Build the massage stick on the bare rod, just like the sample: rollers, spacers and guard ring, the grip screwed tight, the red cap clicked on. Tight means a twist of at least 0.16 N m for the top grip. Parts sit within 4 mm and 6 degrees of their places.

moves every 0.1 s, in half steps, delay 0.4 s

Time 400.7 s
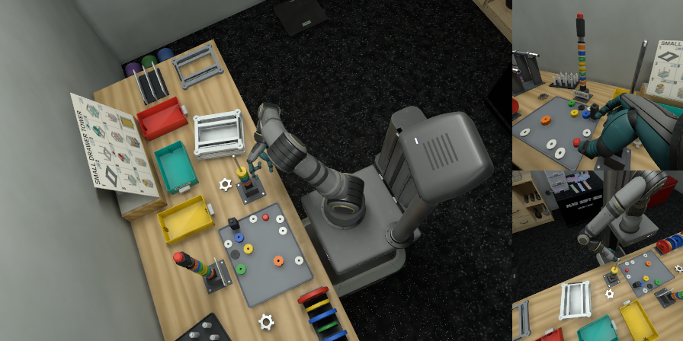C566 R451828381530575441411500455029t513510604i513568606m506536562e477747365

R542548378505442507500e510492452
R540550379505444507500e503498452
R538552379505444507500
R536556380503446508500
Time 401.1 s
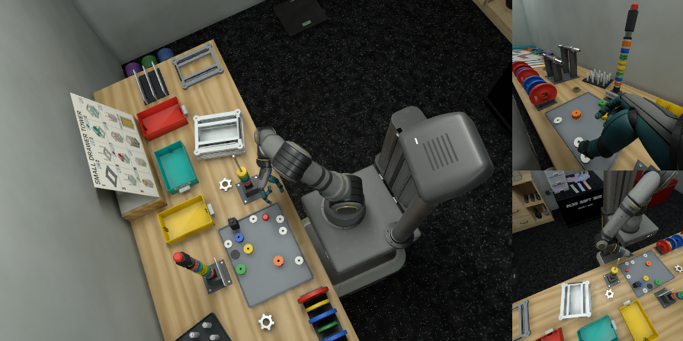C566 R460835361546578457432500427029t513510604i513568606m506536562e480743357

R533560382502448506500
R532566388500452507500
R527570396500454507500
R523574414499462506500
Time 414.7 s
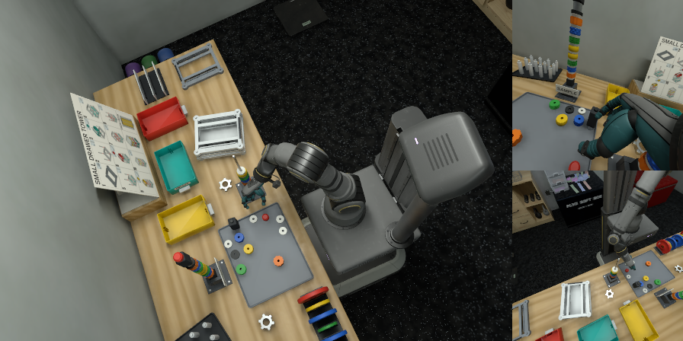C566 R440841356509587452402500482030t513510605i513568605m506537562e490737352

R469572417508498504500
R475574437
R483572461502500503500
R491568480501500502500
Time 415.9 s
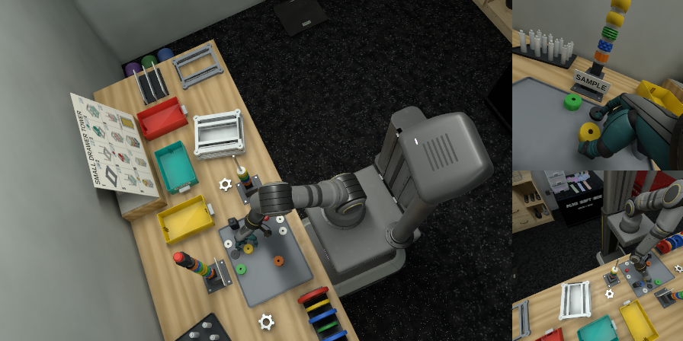C566 R428871327510591460403500476030t513510605i513568605m506537562e468756335

R496506501
R493512500
R492520499
R494524499
R497522500
R498516501
hold
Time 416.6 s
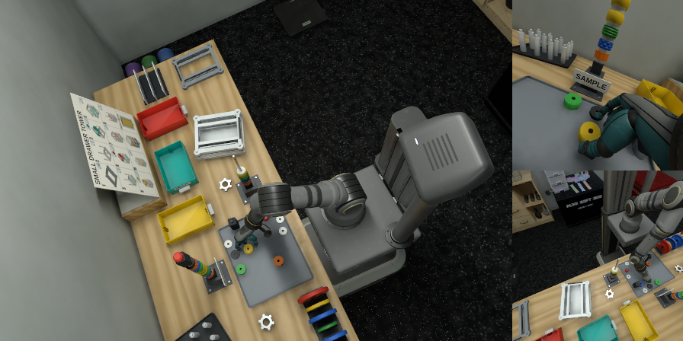C566 R428871327510591460403500476030t513510605i513568605m506537562e467757335

R500504500
hold
hold
hold
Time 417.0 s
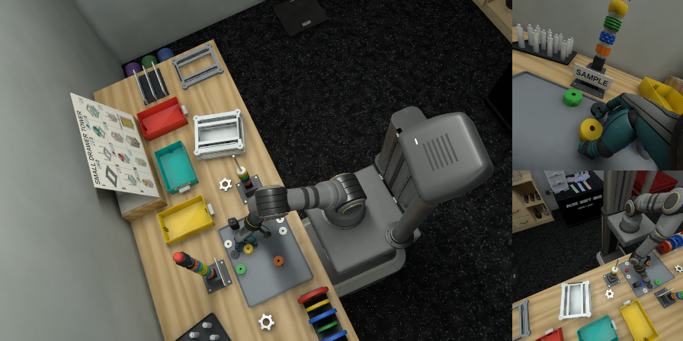C566 R427875327510591460403500476030t513510605i513568605m506537562e465760335

Rt500506500i500495500
hold
Ri500495500
Rt500505500i500495500
Ri500495500
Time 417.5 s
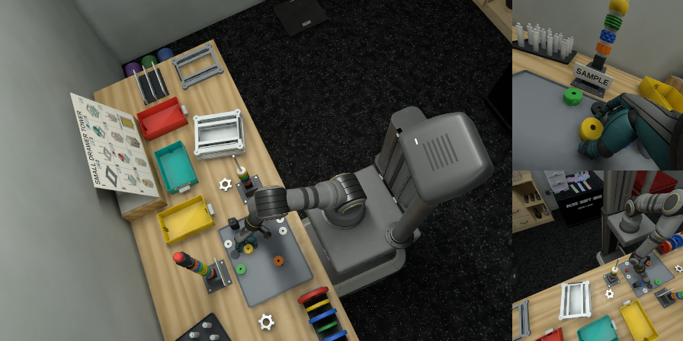C566 R427876327510591460403500476030t513510605i513568605m506537562e464761335

Rt500502500i500497500
Rt500507499i501493499m500500499
Rt501512497i502488497m500500497
hold
Rt501514497i501487497m500500497
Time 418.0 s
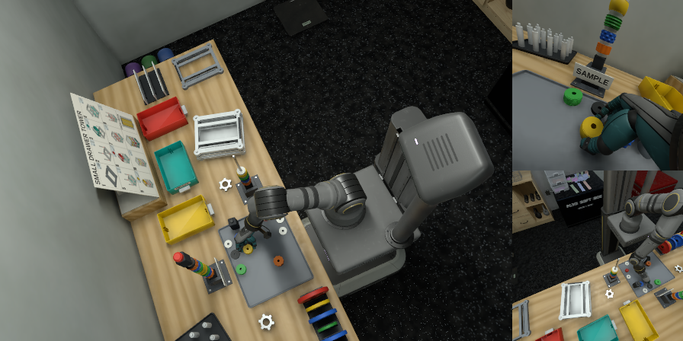C566 R427876327510591460403500476021t513516605i513563606m506537562e464761335

Rm500500497
hold
Rm500500497
hold
R500496500
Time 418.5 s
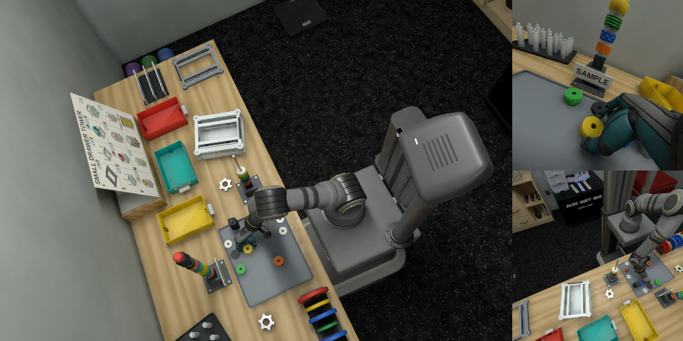C566 R427876327510591460403500476020t513516604i513561605m506537559e464761335

R500484500m500500498
R500464503
R496436505
R490410510m500501499
R484388519
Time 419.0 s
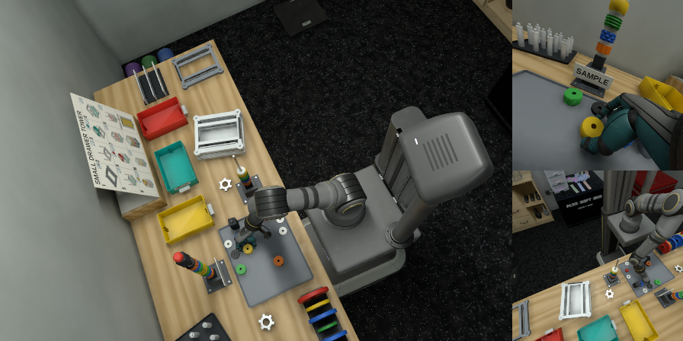C566 R427876327510591460403500476020t513517604i513561605m506537555e464761335

R476374529
R470370541
R465370548
R464372554
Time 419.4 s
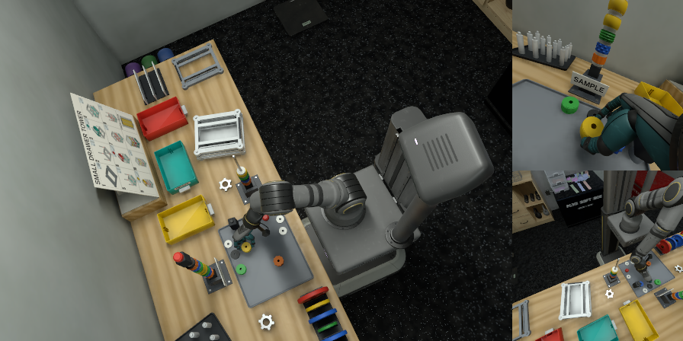C566 R427867327510591460403500476020t513517604i513561605m506537554e470753336

R463374560
R465378568
R467382574
R471388581
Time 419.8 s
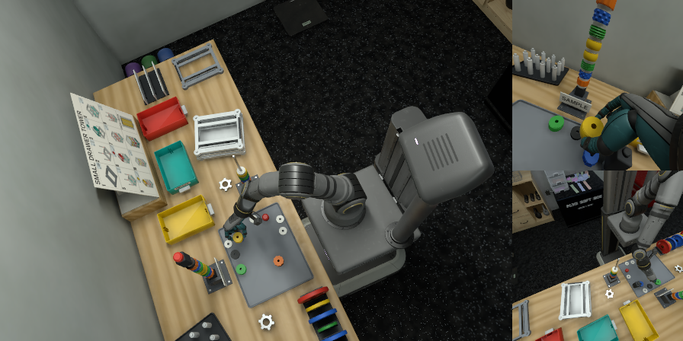C566 R422845333509591460403500476020t513517604i513561605m506538553e484740343

R474392589
R480398597502502499500
R488400601502504499500
R497404604500506500500
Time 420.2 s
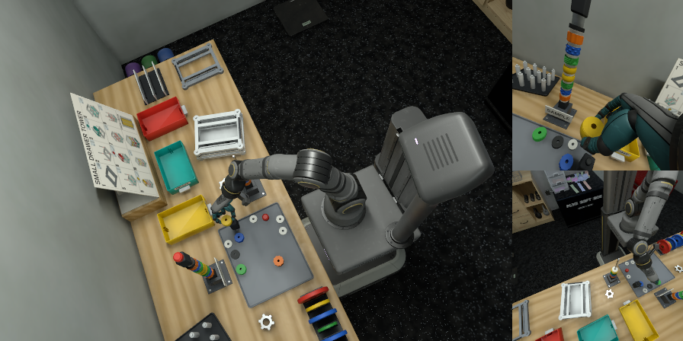C566 R416824344509591460403500476020t513517604i513561605m506538553e494735348

R508408606500510500500
R524412605500514500500
R538416600500518500500
R552426586500522500500
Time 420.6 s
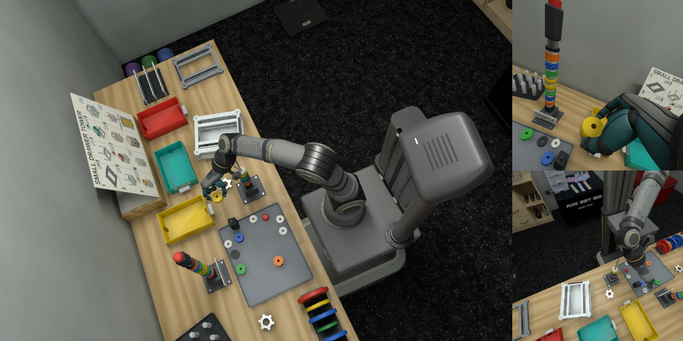C566 R413806360509591461403500477020t513517604i513561605m506538553e496734351

R560440568500524500500
R559462547499524498500
R549484529499520498500
R535512515500514500500
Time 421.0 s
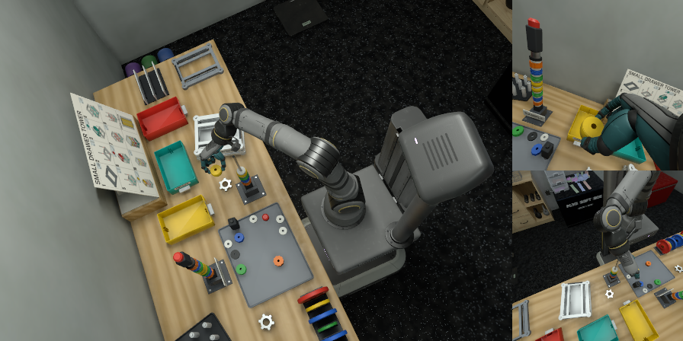C566 R416791378506591460401500485020t513517604i513561605m506538553e498734354

R520532508502508499500
R509536503
R504532502
R500520500
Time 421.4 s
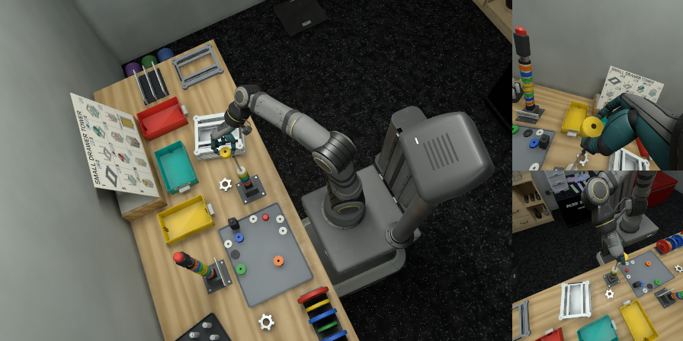C566 R426783387501591459400500498020t513517604i513561605m506538553e508732356

hold
hold
hold
hold
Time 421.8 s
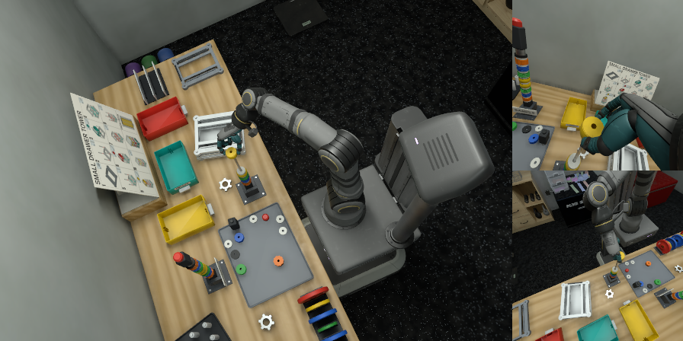C566 R429788388499591460400500502020t513517604i513561605m506538553e511731357

R500504500
R500508500
R500512500
R497516500
R497522500
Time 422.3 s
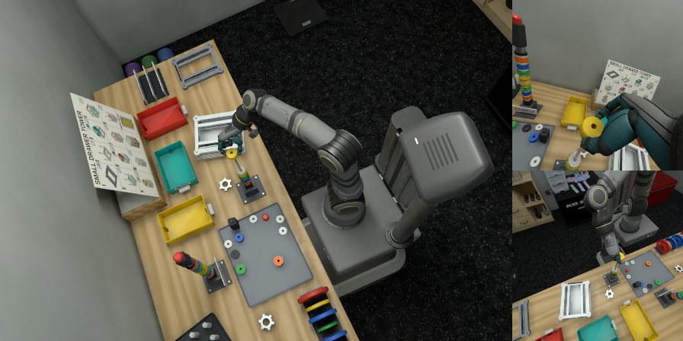C566 R429790388500592460400500502020t513517604i513561605m506538553e511732357

R499532498
R500540500
R500552500
R498562501
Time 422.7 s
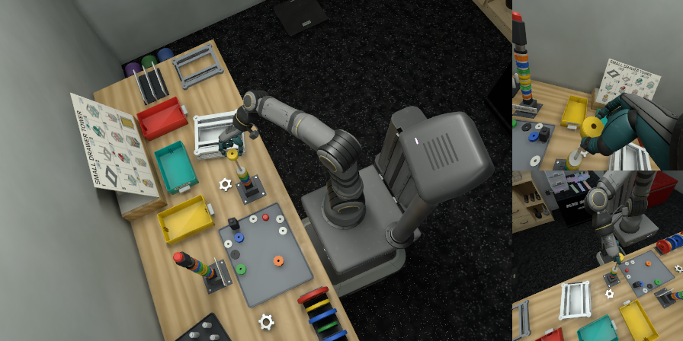C566 R429792388500592460400500502020t513517604i513561605m506538553e510732356

R498578501
R499590498e442512494
R499592498
R499582498
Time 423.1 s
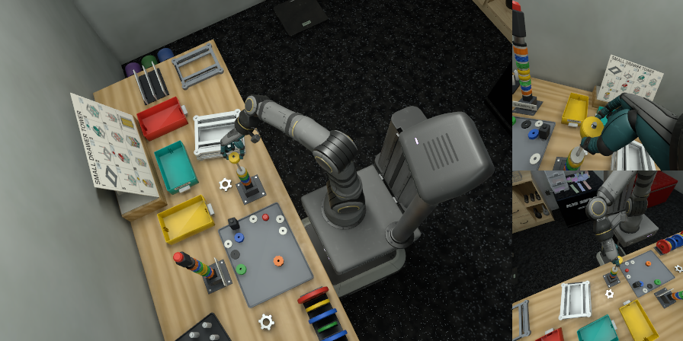C566 R429799388500591460400500502020t513517604i513561605m506538553e508732356

R500566500
R500550500
R500534500t500513498
R498522501500502500500
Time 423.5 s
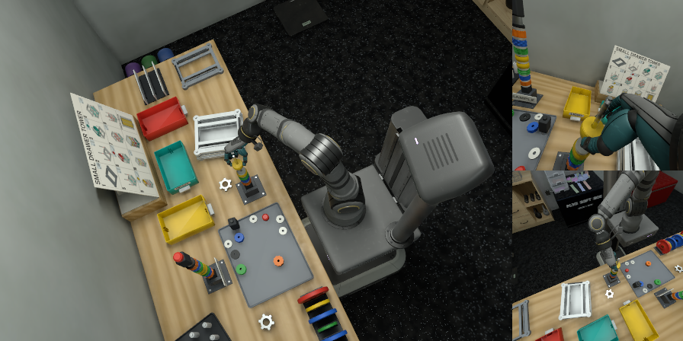C566 R429814388500591459400500502020t513517604i513561605m506538553e499734356

R500512500
hold
hold
hold
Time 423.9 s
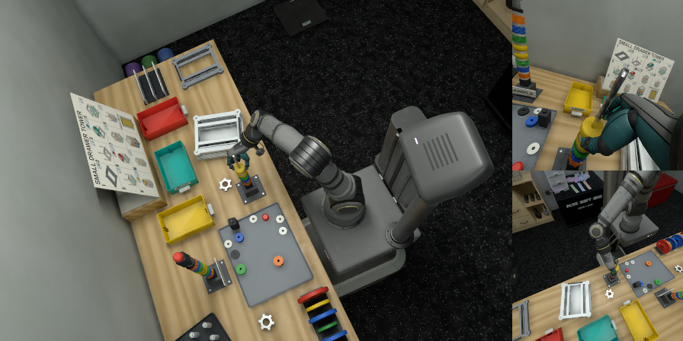C566 R429822388500591460400500502020t513517604i513561605m506538553e492736356

Rt500510498i501490498
R498498501t500503500i500497500
R498496514t500499500i500501500
R499492530t500499500i500501500
R503488549500498500500t500498500i500502500
R508484560500496500500t500498500i500502500
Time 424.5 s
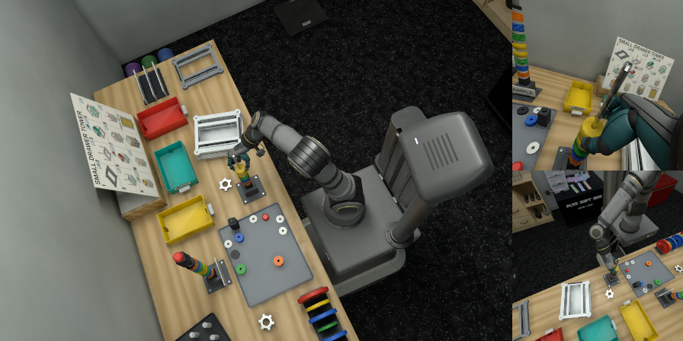C566 R429823388499591460400500503021t512516605i512561605m506538553e492736356

R519486555500490500500t500495500i500505500m500499503
R529490541500484500500m500500505
R544498518500476500500m500500505
R559504498500468500500t500499500m500500505
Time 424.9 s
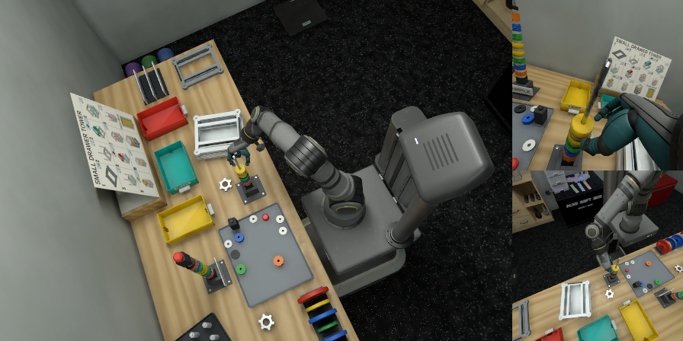C566 R430822392499591460400500502023t512515605i512563605m506538553e490737357

R570516471500458500500m500499504
R574526449500448500500m500499503
R571538426500442500500
R563546412499440498500m500500501
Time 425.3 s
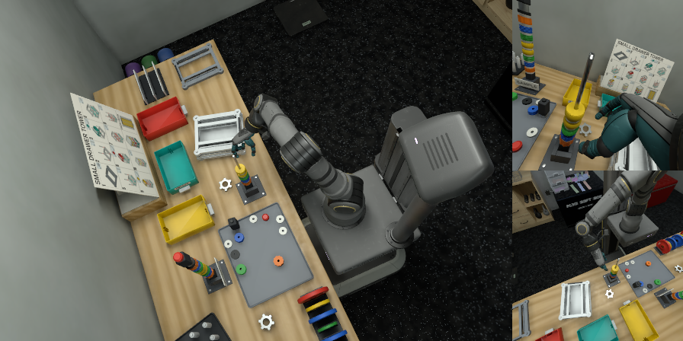C566 R435821400503592460400500492030t512510605i512568605m506538558e486739361

R552556400499440498500e492502481
R542562393499440498500
R534568388499440498500
R527570389499442498500
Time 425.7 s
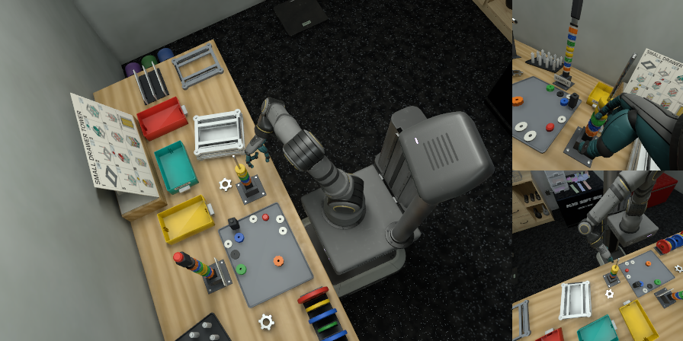C566 R447824393513592462406500467029t512510605i512568605m506536561e488738362

R523574389499444498500
R519578391500448500500
R517584395500450500500
R515586402500456500500
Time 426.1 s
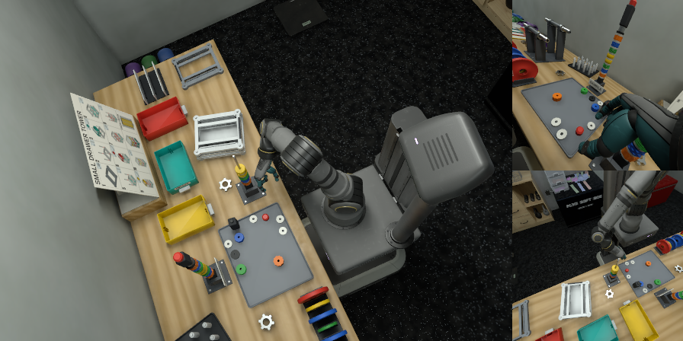C566 R455835375525592469423500437029t512510605i512568605m506537562e487739358

R511588422500464500500
R508588441500474500500
R505582465498484501500e440558488
R502572482
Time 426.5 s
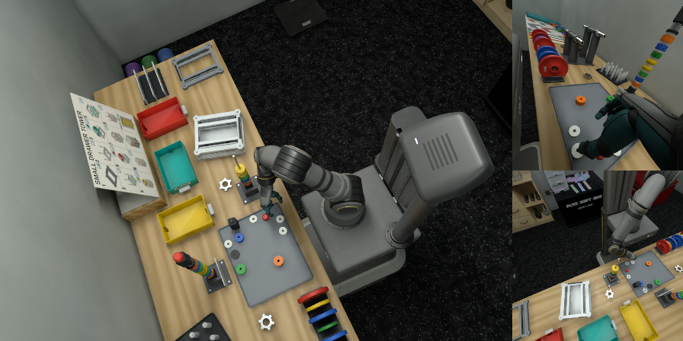C566 R458848357534591478446500416029t512510605i512568605m506537562e480742354

R500554493
R499536498
R500520500
hold
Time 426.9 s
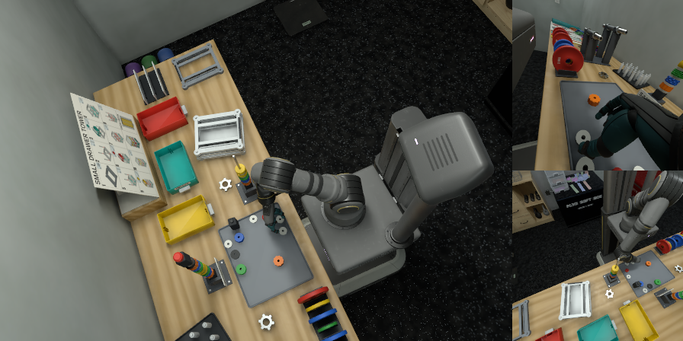C566 R460863346538591485462500407029t512510605i512568605m506537562e470751351

hold
hold
R500506493t500503500i500497500
R501514487i501496500
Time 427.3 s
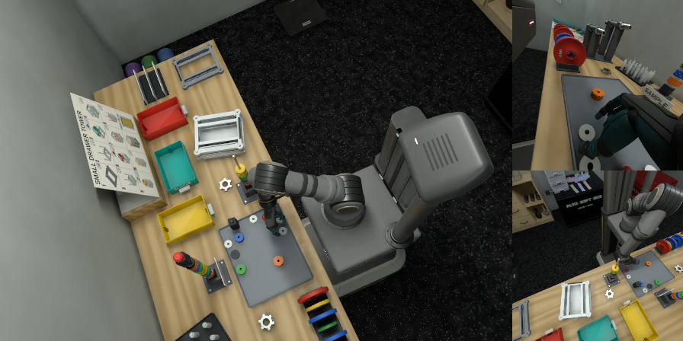C566 R460871345538591485463500407029t512510605i512568605m506537562e464757351

R501526487t501508499i501492499m500500498
R501530492t500501500i500499500m499500500
R500528497
R502522499t500498500
Rm500500501
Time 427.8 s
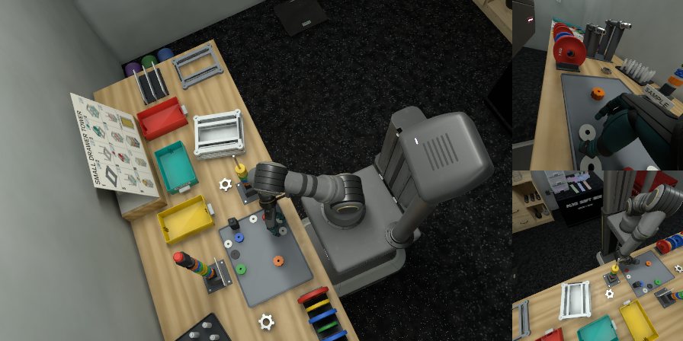C566 R460872344538591485463500407027t512512605i512566605m506537562e464758351

Ri500501500
hold
hold
Rt500505500i500495500
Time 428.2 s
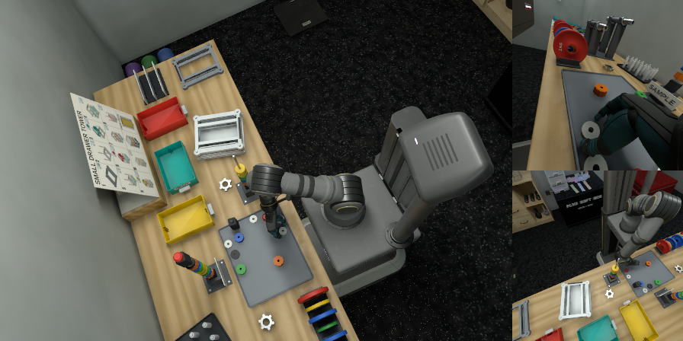C566 R460877343538591485463500407024t513514605i513564605m505537562e461762352

hold
hold
R499502498500498500500t500505500i500495500
hold
Ri500496500
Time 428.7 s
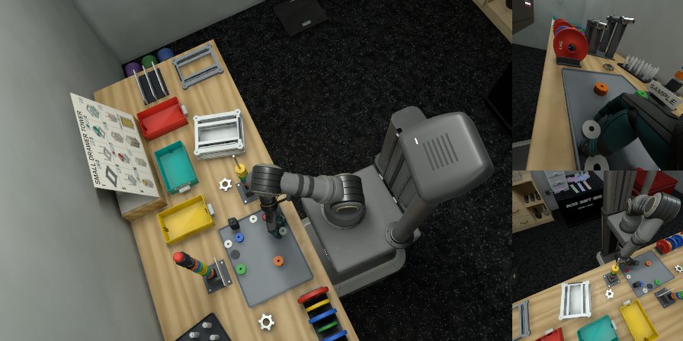C566 R460877343538591485463500407024t513514604i513564605m505536562e461762352

Rt499506500
hold
Rt499507500
Rt499505499i500498500
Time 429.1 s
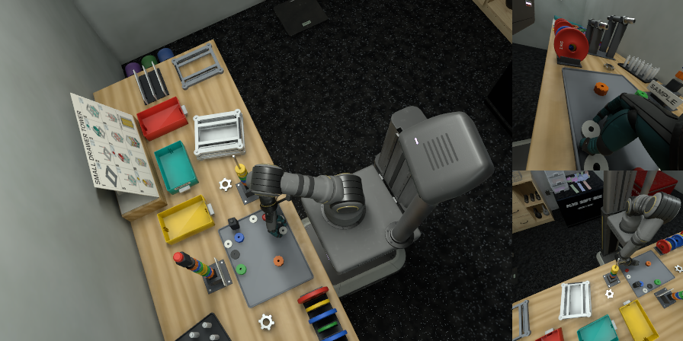C566 R460877343538591486464500407020t514514605i513558605m505536562e461762352

Rt499509498i500494499m500500498
Rt500511498i501493498m500500497
Ri501493498
Rm500500497
hold
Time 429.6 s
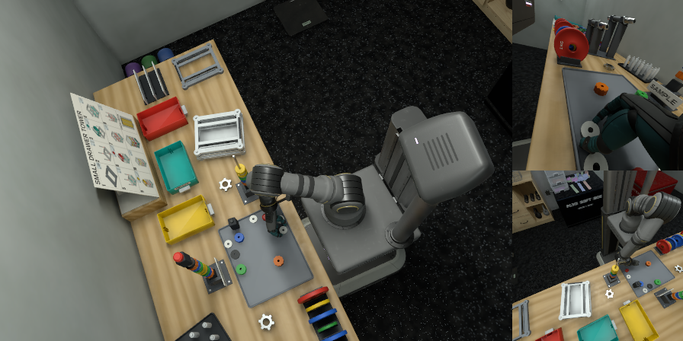C566 R460877343538591486464500407018t514516605i513556605m505536562e461762351

Rm500500497
hold
hold
R500486500m500500498
R500466500500502500500
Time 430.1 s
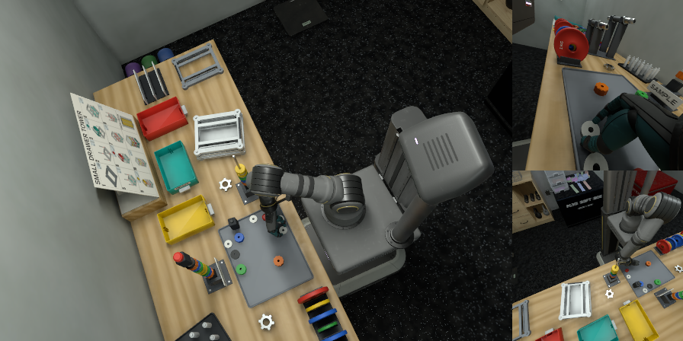C566 R460877343538591486464500407015t514518605i513555605m505537558e461762351

R499434506500504500500t499507499i500495499m500501498
R498408511500506500500t499505499i500496499m500501500
R493386525500510500500m500500501
R489374537499516498500t501504499m500500502e586418501
R484370547499520498500t501505499i501494499
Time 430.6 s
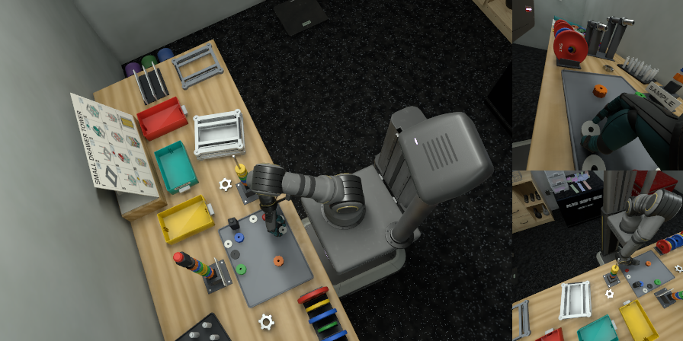C566 R460874343538591485464500407015t514518605i513555605m505537555e462760351

R481370553499524498500t501506499
R474372557499526498500t500507499i501493499
R469372561499528498500m500500499
R462376565499530498500i501492498
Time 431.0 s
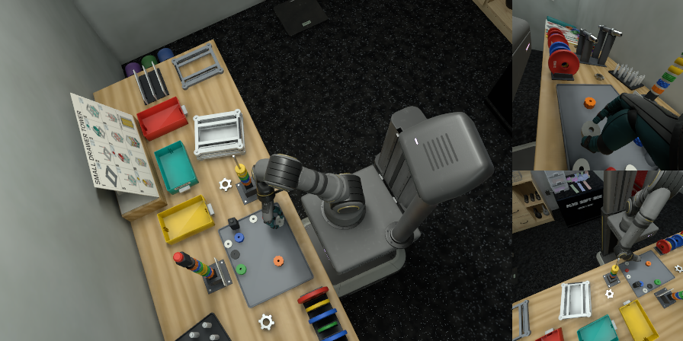C566 R459858346536592484459500409015t513518605i513556605m505537555e474747351

R459378567499532498500m500500498
R453382569500536497500t501507499
R447384571502538499500
R441388573500542500500
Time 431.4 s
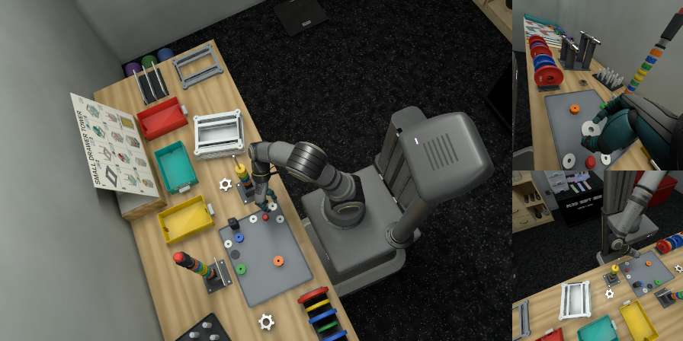C566 R455833357533592477444500417015t513518605i513556606m505537556e490737353

R437392573500546500500
R435396575500552500500
R434400573500558500500
R441408566500562500500
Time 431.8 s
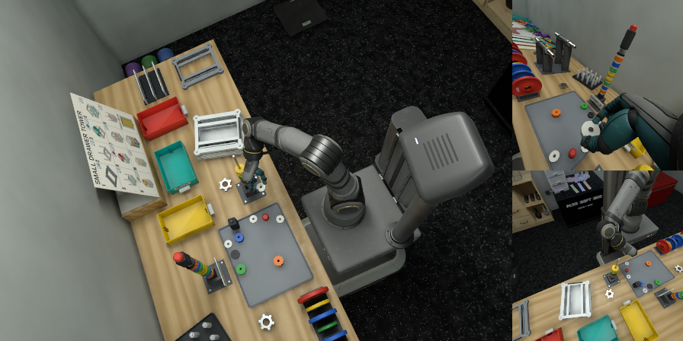C566 R448816367529591472430500429015t513518605i513555605m505537554e499734355

R450418554498564501500
R463434541498560501500
R473450528500554500500
R483470517501544502500
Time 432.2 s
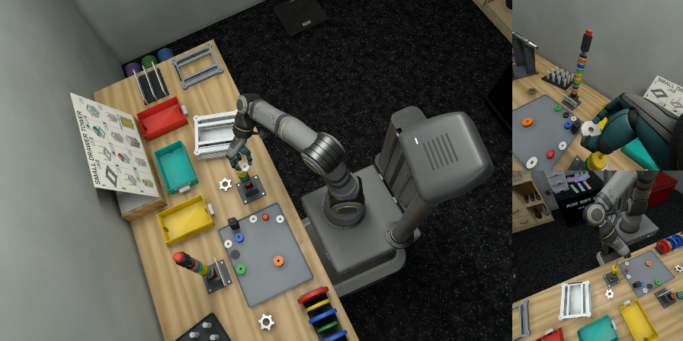C566 R437798379520591465413501451015t514518605i513555605m505537554e501733356

R490488510501534502500t500506499i500496499m500500501
R495512503501522502500t500505499
R497532502500514500500m500500502
R497538500m500500502
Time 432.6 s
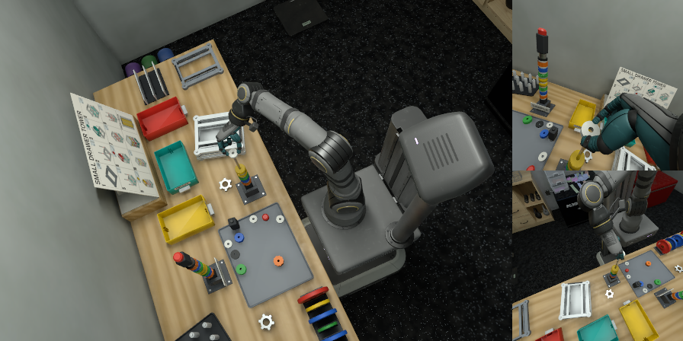C566 R430785387505591459401501488015t514518605i513555605m505537554e505732357

R497532500i501495499
R499520498
hold
hold
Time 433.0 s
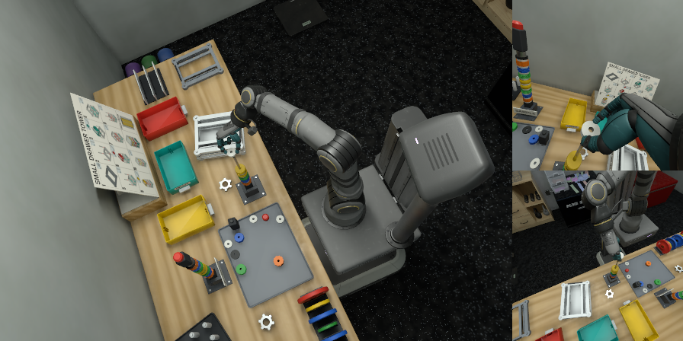C566 R429786388500591459400500501015t514518605i512556605m505537555e510732356

hold
R498502501501500502500
R500504500501500504500
R500506500
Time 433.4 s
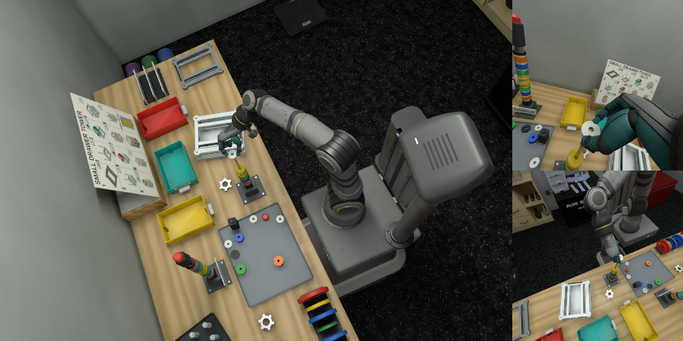C566 R429791388499591459400500502015t514518605i513556605m505537556e510732356

R500508500
R500510500
R499514498
R499518498
R497522500
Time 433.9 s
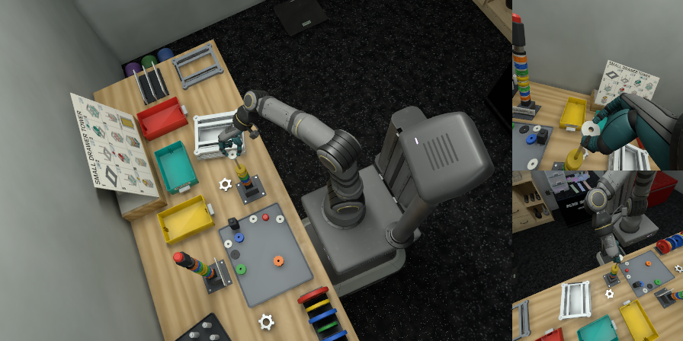C566 R429791388497591459400498502015t514518605i513556605m505537556e510732356

R498530501
R498540501
R500556500
R500570500
